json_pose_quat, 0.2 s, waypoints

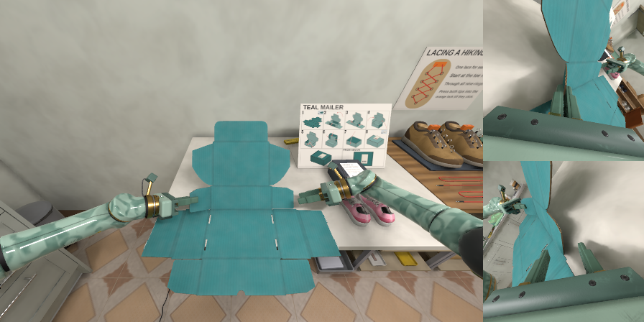R 569 -225 894, 11 87 -48, 79 -37 -49, 55. L 545 167 915, 51 -76 -40, -64 -64 42, 4. Base. Head 0 38. Camera 149 0 1395, 79 0 -61, 0 -100 0
{"right": {"position": [0.569, -0.225, 0.894], "rotation": [0.434, -0.782, -0.355, -0.271], "gripper": 0.055}, "left": {"position": [0.545, 0.167, 0.915], "rotation": [0.366, 0.809, -0.210, 0.409], "gripper": 0.004}, "base": [0.000, 0.000, 0.000], "head": [-0.002, 0.662]}

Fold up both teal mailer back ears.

{"right": {"rotation": [0.434, -0.783, -0.354, -0.271]}, "left": {"position": [0.545, 0.167, 0.911], "rotation": [0.361, 0.811, -0.216, 0.407], "gripper": 0.000}, "head": [0.000, 0.664]}
